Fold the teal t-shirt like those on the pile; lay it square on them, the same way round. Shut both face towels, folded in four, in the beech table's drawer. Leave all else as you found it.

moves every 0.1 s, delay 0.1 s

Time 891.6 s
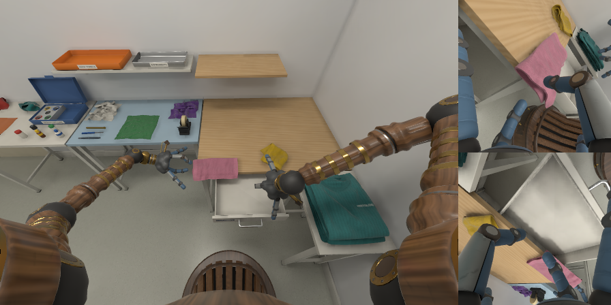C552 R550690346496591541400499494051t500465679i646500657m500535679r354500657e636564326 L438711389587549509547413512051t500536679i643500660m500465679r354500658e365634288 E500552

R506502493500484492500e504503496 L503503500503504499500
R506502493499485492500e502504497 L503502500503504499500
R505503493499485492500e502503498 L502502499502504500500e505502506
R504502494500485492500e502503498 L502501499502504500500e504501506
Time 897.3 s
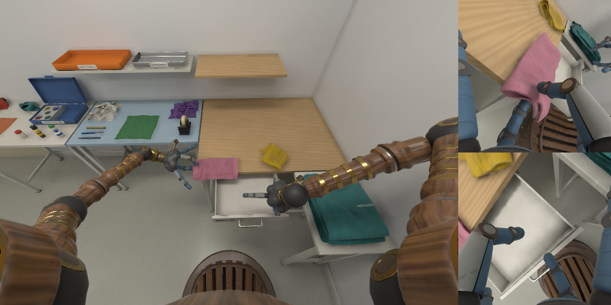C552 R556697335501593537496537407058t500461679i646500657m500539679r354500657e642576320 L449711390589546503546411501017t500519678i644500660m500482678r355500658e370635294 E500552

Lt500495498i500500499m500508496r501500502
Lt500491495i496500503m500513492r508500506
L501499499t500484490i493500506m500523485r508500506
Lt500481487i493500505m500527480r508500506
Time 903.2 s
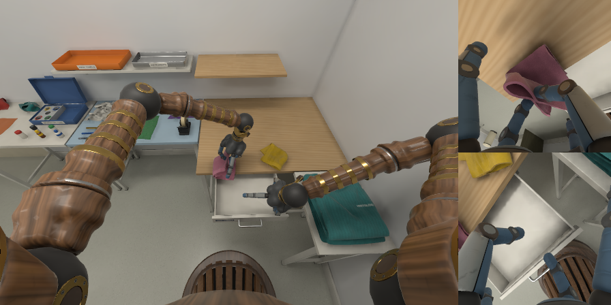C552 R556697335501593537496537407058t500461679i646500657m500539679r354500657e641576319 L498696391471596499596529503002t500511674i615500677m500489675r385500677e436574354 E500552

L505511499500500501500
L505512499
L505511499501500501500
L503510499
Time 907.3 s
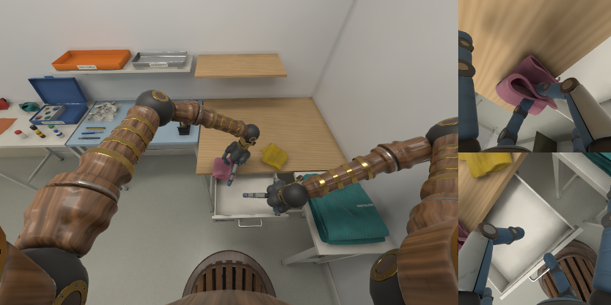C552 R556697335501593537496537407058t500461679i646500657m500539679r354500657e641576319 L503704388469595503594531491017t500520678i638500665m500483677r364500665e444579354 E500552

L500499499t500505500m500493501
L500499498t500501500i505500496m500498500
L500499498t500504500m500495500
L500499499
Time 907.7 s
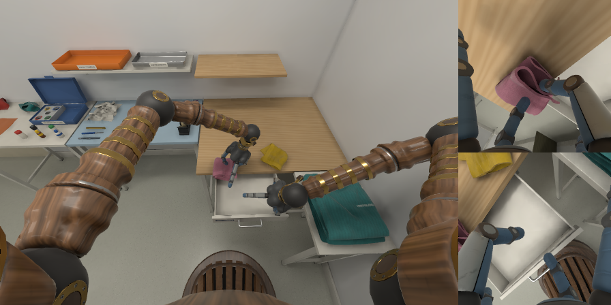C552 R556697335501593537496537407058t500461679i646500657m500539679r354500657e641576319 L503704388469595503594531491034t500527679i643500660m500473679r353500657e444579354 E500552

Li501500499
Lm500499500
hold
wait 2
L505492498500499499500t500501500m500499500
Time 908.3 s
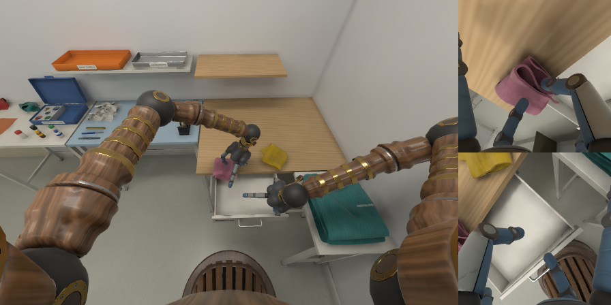C552 R556697335501593537496537407058t500461679i646500657m500539679r354500657e641576319 L503704388469595503594531491040t500530679i646500658m500470679r354500657e444579354 E500552

L510485498t500502500m500498500
L508481498500499498500
L502479499499499496500
L496475500499499493500
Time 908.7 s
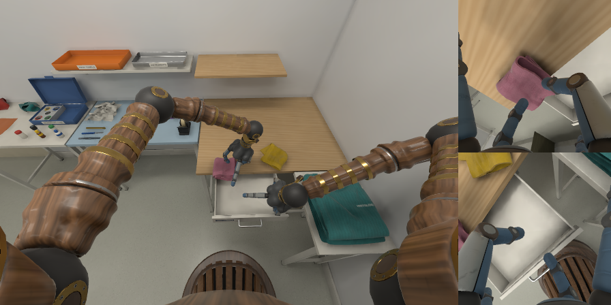C552 R556697335501593537496537407058t500461679i646500657m500539679r354500657e641576319 L507698388471596503595529492043t500531679i646500658m500469679r354500657e444577354 E500552

L494473500499499492500
L491473501499498491500
L490476501499498491500
L487480501499498492500
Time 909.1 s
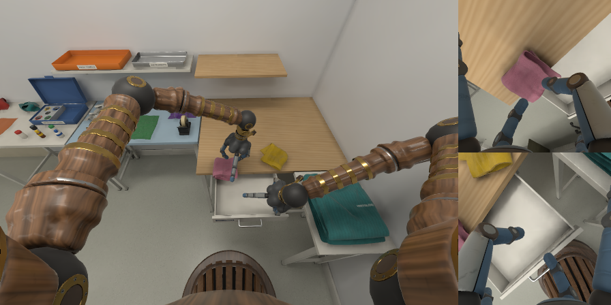C552 R556697335501593537496537407058t500461679i646500657m500539679r354500657e641576319 L505687388483599501598517494044t500532679i646500658m500468679r354500657e432569355 E500552

L485484501499498493500
L479486502500498494500
L473487503500497494500
L468489503499497494500
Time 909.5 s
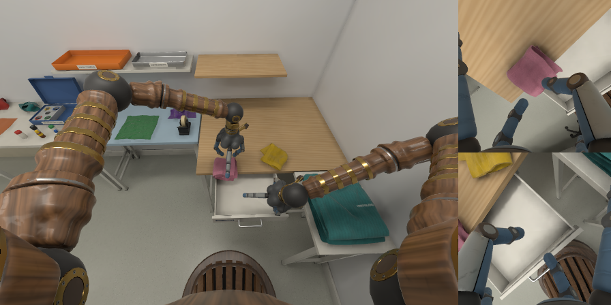C552 R556697335501593537496537407058t500461679i646500657m500539679r354500657e641576319 L498680389493600501600507497044t500532679i646500658m500468679r354500657e418565353 E500552

L465490503499498494500
L463490502500498494500
L463490502500497494500
L463491501500497494500
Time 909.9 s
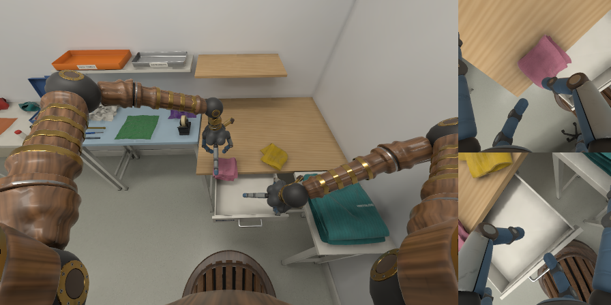C552 R556697335501593537496537407058t500461679i646500657m500539679r354500657e641576319 L483676391502600500600498500044t500532679i646500658m500468679r354500657e399562347 E500552

L464491500500498494500
L466492499500497495500
L469492498500496495500
L470492497500496495500
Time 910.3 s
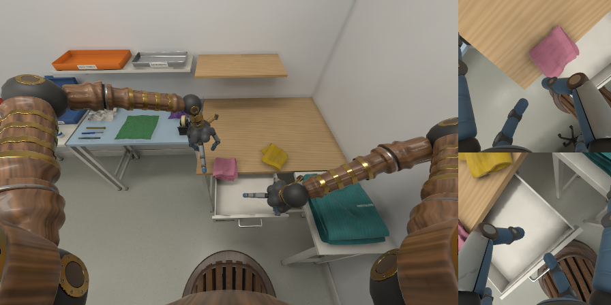C552 R556697335501593537496537407058t500461679i646500657m500539679r354500657e642576319 L470673392510600501599490504044t500532679i646500658m500468679r354500657e382560339 E500552

L471492497500496496500
L472493497500495496500
L473493496500496496500
L474494496500496496500
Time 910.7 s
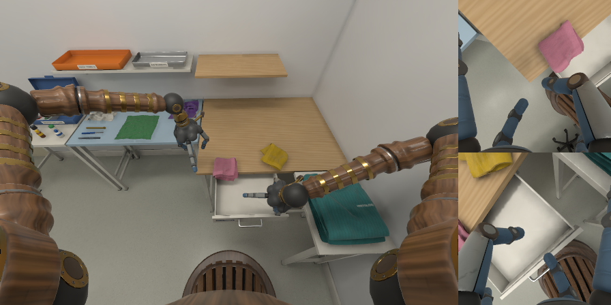C552 R556697335501593537496537407058t500461679i646500657m500539679r354500657e642576319 L456669391517598502598482511044t500532679i646500658m500468679r354500657e369560330 E500552

L475494496500496496500
L476495495500496497500
L478495495501497497500
L480496496501497497500
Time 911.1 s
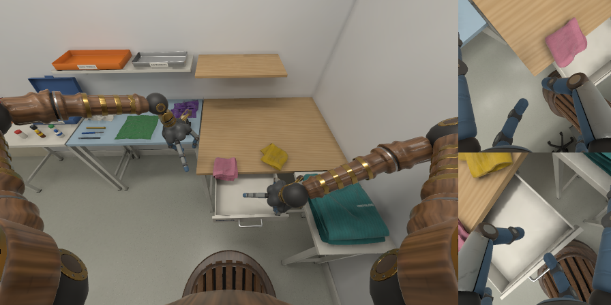C552 R556697335501593537496537407058t500461679i646500657m500539679r354500657e642576319 L445667389522597504596477517044t500532679i646500658m500468679r354500657e360560321 E500552

L482496496500497497500
L489497497
hold
hold
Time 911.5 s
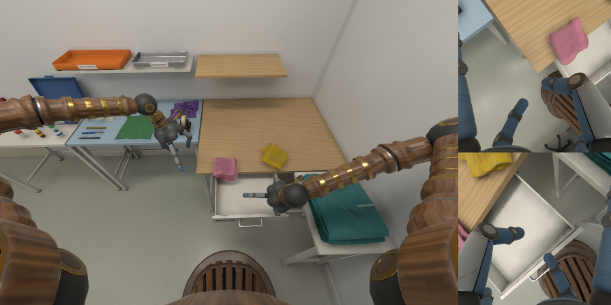C552 R556697335501593537496537407058t500461679i646500657m500539679r354500657e642576320 L440666388526596505594474520044t500532679i646500658m500468679r354500657e354560314 E500552

hold
hold
R493501501502500500500
R485502504504500500500m500501500
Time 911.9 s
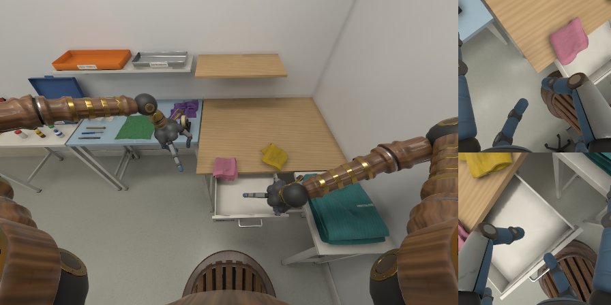C552 R556697335502593538496538407058t500461679i646500657m500539679r354500657e642576319 L439666388526597505594474520044t500532679i646500658m500468679r354500657e354560314 E500552

R481503505505500499500
R480503505505500499500t500499500
R479504506506500500500
R478504506506500500500t500499500m500501500
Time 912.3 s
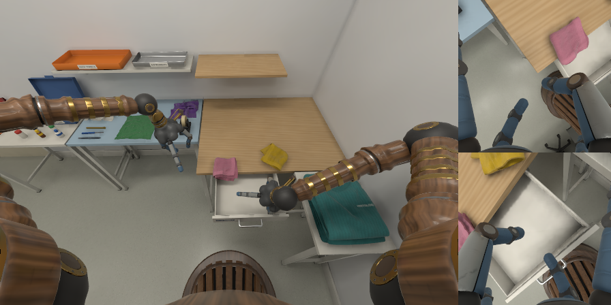C552 R548699338502590544496544410060t500461679i646500657m500540679r354500657e636584324 L439666388526597505595474520044t500532679i646500658m500468679r354500657e354560314 E500552

R477505507507500500500
R476505508507500500500t500499500m500501500
R475505508507500500500e476526508
R474505509507500500500t500498500m500501500e475526507
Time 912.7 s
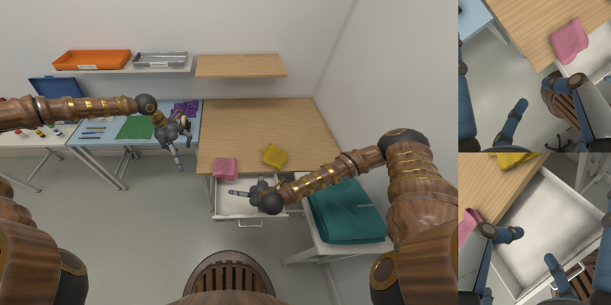C552 R537701342502585552496553415061t500460679i646500657m500540679r354500657e627594328 L439666388526597505595474520044t500532679i646500658m500468679r354500657e354560314 E500552

R474506509508500500500
R473506509508499500500m500502500
R473506510508499499500
R473506510507500499500t500499500
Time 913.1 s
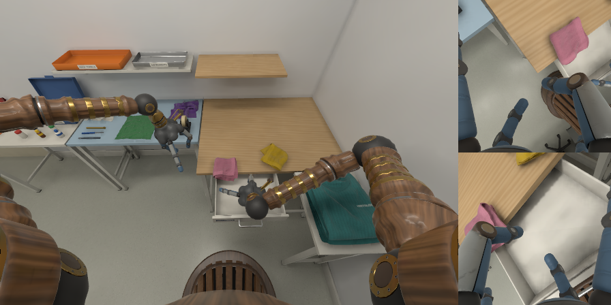C552 R525704347503579562497562421064t500458679i646500657m500542679r354500657e615605332 L440666388526597505595474520044t500532679i646500658m500468679r354500657e354560314 E500552

R473506510507500500500
R473506510507500501500t500499500m500501500
R474506510507500501500
R475507510507500500500t500499500m500502500
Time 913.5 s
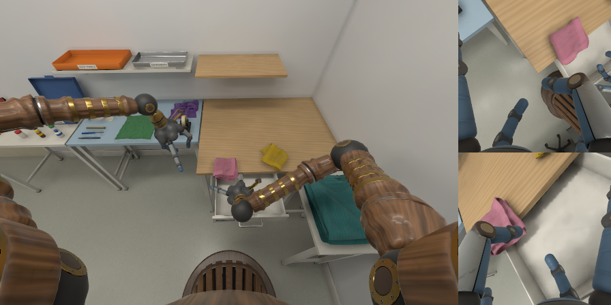C552 R513707353503572569497569428066t500457679i646500657m500543679r354500657e602613335 L440666388526597505594474520044t500532679i646500658m500468679r354500657e354560314 E500552

R476507510506499500500
R478506511506499500500t500498500
R480507511506500500500
R482508510506500500500m500501500
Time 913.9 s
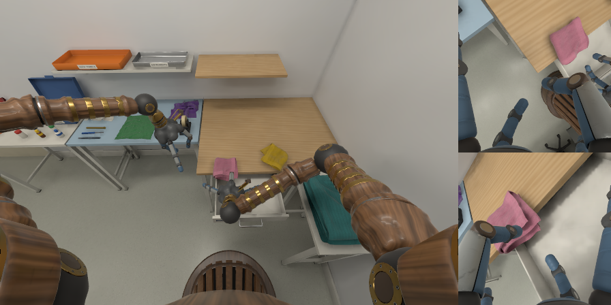C552 R503710358504565576497576435069t500456679i646500657m500544679r354500657e590619336 L440666388526597505594474520044t500532679i646500658m500468679r354500657e354560314 E500552

R483508509506500500500
R485508509506500500500t500499500
R487509509505499500500
R490509508504499501500
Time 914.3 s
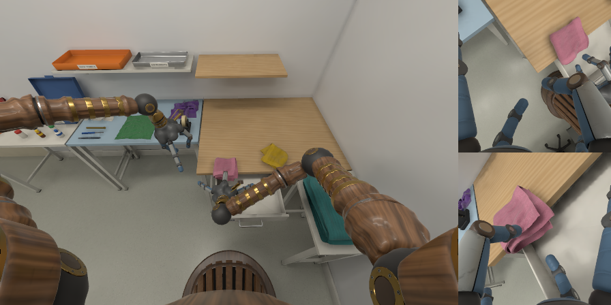C552 R495714363504558581498581442071t500455679i646500657m500545679r354500657e581624335 L440666388526597505594474520044t500532679i646500658m500468679r354500657e354560314 E500552

R495505505503500501500
hold
hold
hold
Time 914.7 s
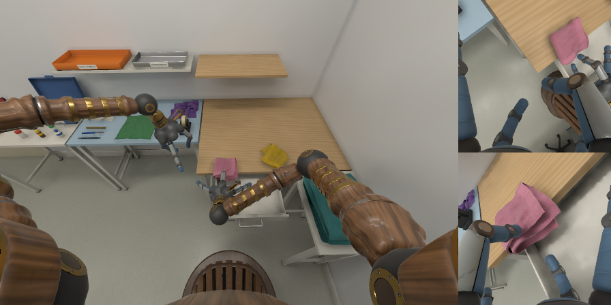C552 R493715365504556583497583444072t500454679i646500657m500545679r354500657e577626335 L440666388526597505594474520044t500532679i646500658m500468679r354500657e354560314 E500552

hold
Rt500498500m500502500
R501500501m500503500
R501501504t500498500
R501501505t500497500m500503500
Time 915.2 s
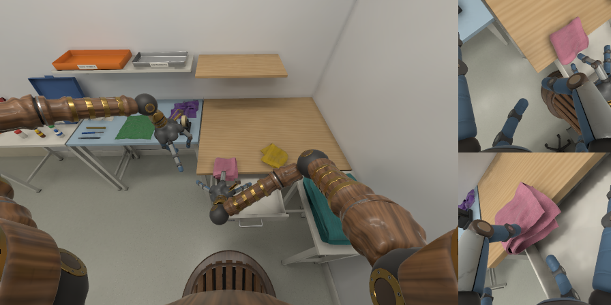C552 R493716366504556583497583444075t500453679i646500657m500547679r354500657e577626335 L440666388526597505594474520044t500532679i646500658m500468679r354500657e354560314 E500552

R502501505t500496500m500504500
R502501504500499500500
R501501504
R501500505t500496500m500504500
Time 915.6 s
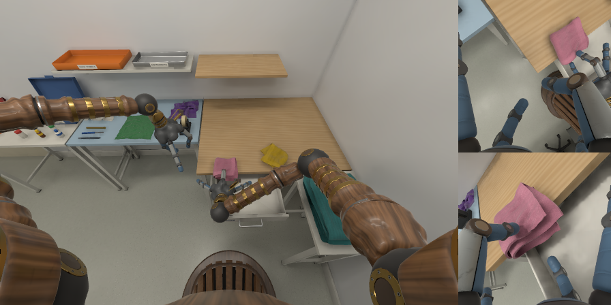C552 R493717368503556583498583444083t500449679i646500657m500551679r354500657e577626335 L440666388526597505594474520044t500532679i646500658m500468679r354500657e354560314 E500552

R501499505
R502499505
R501500505
R501500505
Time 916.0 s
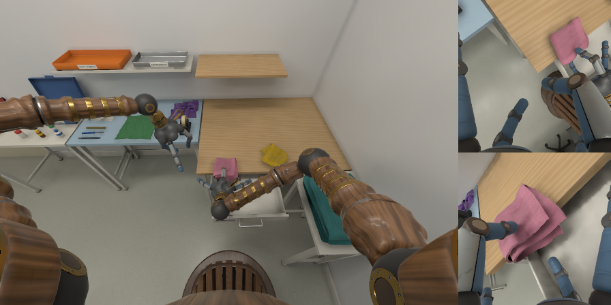C552 R494717371503556583498583444090t500445679i646500657m500554679r354500657e578625336 L440666388526597505594474520044t500532679i646500658m500468679r354500657e354560314 E500552

R501499504
R501499504
R501499505
R501499505
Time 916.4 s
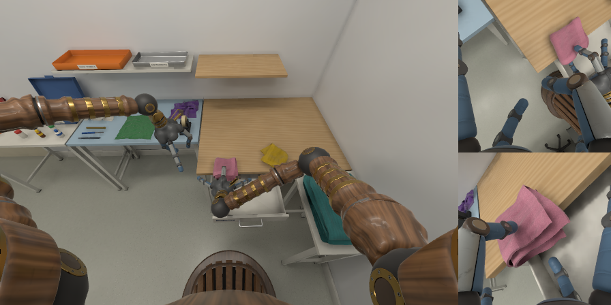C552 R494717373503556583498583444090t500445679i646500657m500554679r354500657e578624336 L440666388526597505594474520044t500532679i646500658m500468679r354500657e354560314 E500552

R500499505
R500499505
R501499505
R501499504
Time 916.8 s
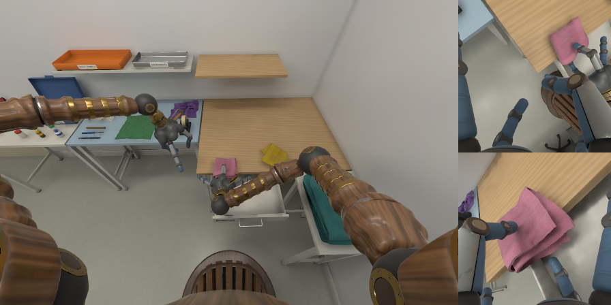C552 R493717376503556583498583444090t500445679i646500657m500554679r354500657e578624336 L440666388526597505594474520044t500532679i646500658m500468679r354500657e354560314 E500552

R501499504
R501499505
R501499505t500502499m500499499
R501499505
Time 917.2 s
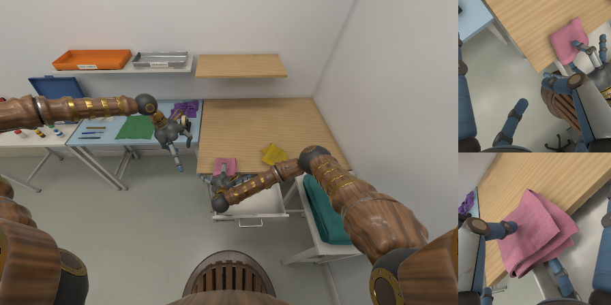C552 R494717378503556583498583444090t500445679i646500657m500554679r354500657e578623337 L440666388526597505594474520044t500532679i646500658m500468679r354500657e354560314 E500552

R501498505t500502500
R501498504t500503500m500497500
R501497504t500503499i498500501m500494499r501500501
R501496504t500501500i499500500m500500501r500500501
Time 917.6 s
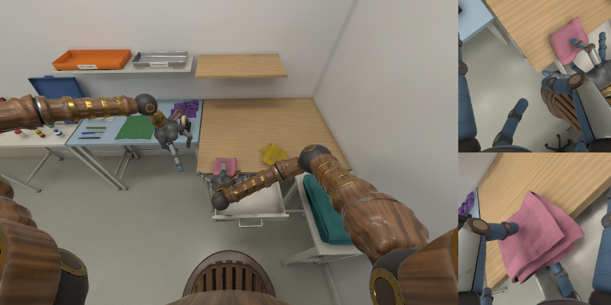C552 R494716380503556583498583444085t500448679i646500657m500552679r354500657e578622337 L440666388526597505594474520044t500532679i646500658m500468679r354500657e354560314 E500552

R501496504t500502500m500498500
R501496503t500507499i497500502m500491498r504500504
R501495503t500499500i501500499m500499500r501500500
R501495503t500506499i500500501m500490498r501500501
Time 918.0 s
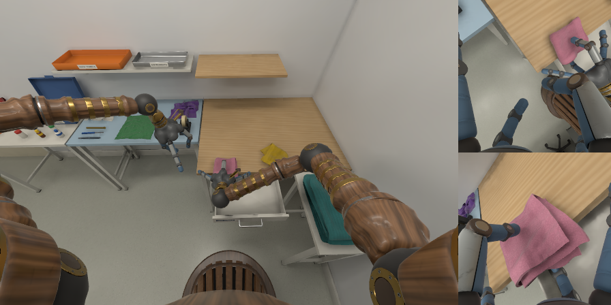C552 R494715382503556583498583444074t500453678i644500659m500547678r356500660e579621338 L440666388526597505594474520044t500532679i646500658m500468679r354500657e354560314 E500552

Rt500498501i501500500m500503501r497500497
Ri501500500r495500496
Rr496500496
Ri501500499r497500497
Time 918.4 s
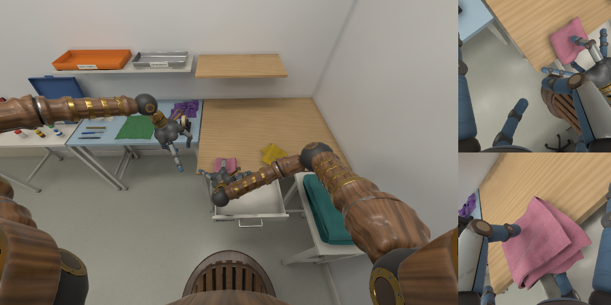C552 R494714383503556583498583444076t500452679i646500658m500547678r356500659e579620338 L440666388526597505594474520044t500532679i646500658m500468679r354500657e354560314 E500552

Rr499500499
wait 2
Rt500502500m500498500
R501498499t500504499i499500501m500494499r502500501
Rt500502500i499500500m500498500r501500500
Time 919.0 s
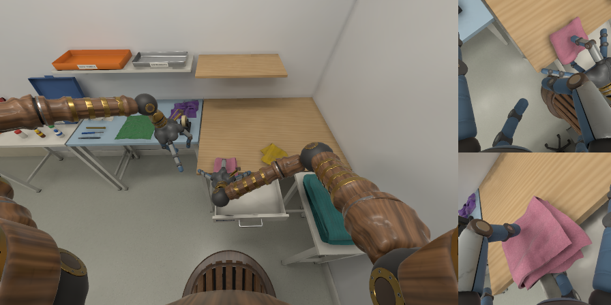C552 R494714383503556583498583444076t500452679i646500657m500548679r354500657e579620338 L440666388526597505594474520044t500532679i646500658m500468679r354500657e354560314 E500552

R501498498t500504500i500500499m500496500
Rt500503501i501500499m500496501r498500499
R501498498t500504500
Rt500504500m500495500
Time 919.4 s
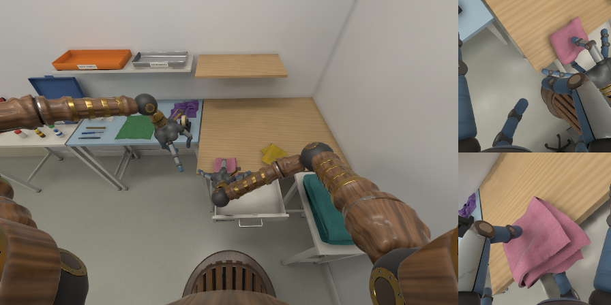C552 R494714383503556583498583444067t500457679i646500657m500544679r353500657e579620338 L440666388526597505594474520044t500532679i646500658m500468679r354500657e354560314 E500552

R500498498t500506498i498500502m500492497r503500502
Rt500502500i499500501m500497500r501500501
Rt500504500m500495500
R501499498
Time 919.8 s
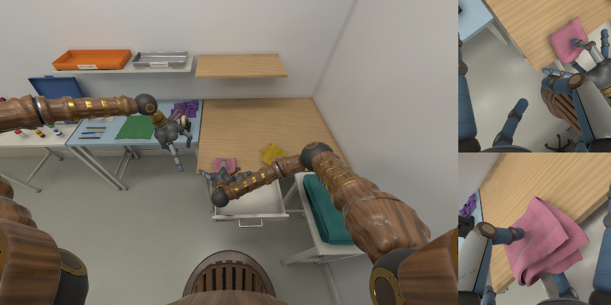C552 R493713383503556583498583444058t500461678i645500658m500538678r357500660e579620338 L440666388526597505594474520044t500532679i646500658m500468679r354500657e354560314 E500552

R501498498t500504500m500495500
R501498498t500504500m500495500r499500499
Rt500504501m500495500
R501499498t500504501m500495500
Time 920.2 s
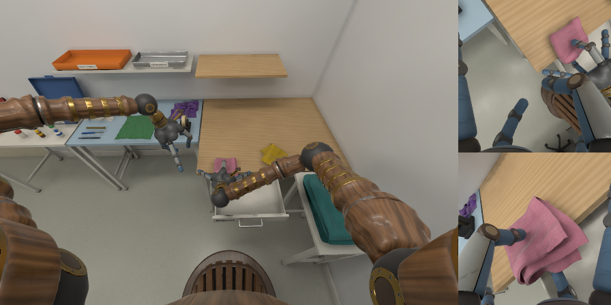C552 R494713382503556583498583444049t500466678i646500658m500534679r355500658e579620338 L440666388526597505594474520044t500532679i646500658m500468679r354500657e354560314 E500552

Rt500504500m500494499
R501498498t500504499m500495498
Rt500509496i495500504m500486494r502500501
R501499498t500502500i501500500m500498500r498500498
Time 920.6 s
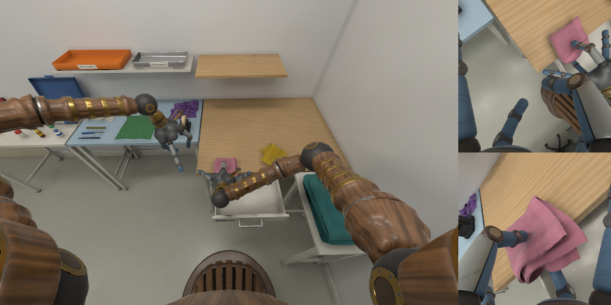C552 R494713381503556583498583444039t500471679i646500658m500529678r356500659e579620338 L440666388526597505594474520044t500532679i646500658m500468679r354500657e354560314 E500552

R501499498t500503501m500498502
R500499498m500501503
R500499498t500504501m500497501
R501499498t500505500m500495500r497500497
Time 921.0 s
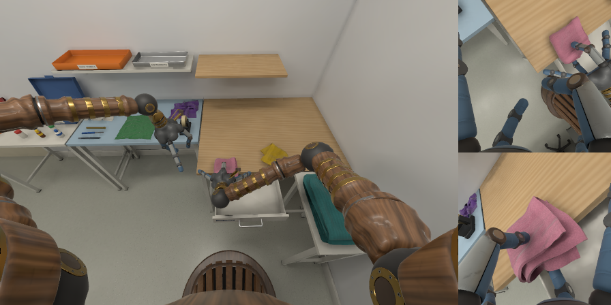C552 R493713381503556583498583444031t500475679i646500658m500526679r357500660e579620338 L440666388526597505594474520044t500532679i646500658m500468679r354500657e354560314 E500552

R501499498t500505500m500494500
R501499498t500506500m500494500
Rt500506499m500494499
R501500498t500506499m500493499
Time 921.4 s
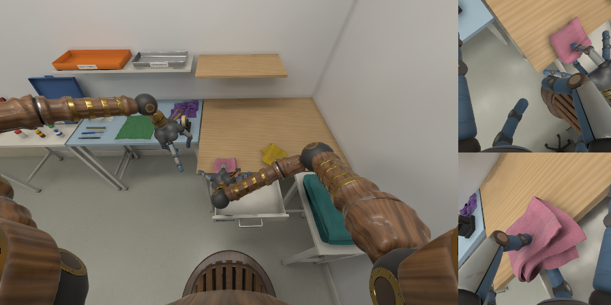C552 R493712381503556583498583444021t500480680i646500658m500521680r358500661e579620338 L440666388526597505594474520044t500532679i646500658m500468679r354500657e354560314 E500552

R501500498t500506499m500498499
Rt500506500
Rt500507499
Rt500507499
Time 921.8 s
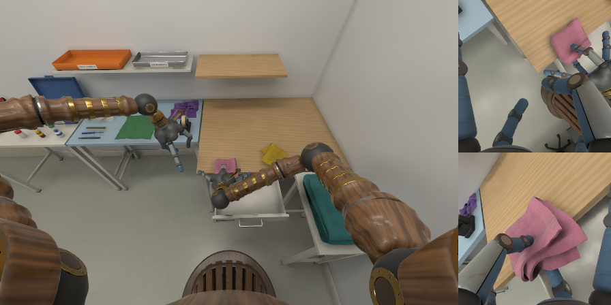C552 R494713380503556583498583444017t500485680i646500658m500521680r358500661e579620338 L440666388526597505594474520044t500532679i646500658m500468679r354500657e354560314 E500552

Rt500508499
Rt500505497m500492496
Rt500515490i495500504m500475486r499500499
Rt500525482i492500506m500461474r503500502
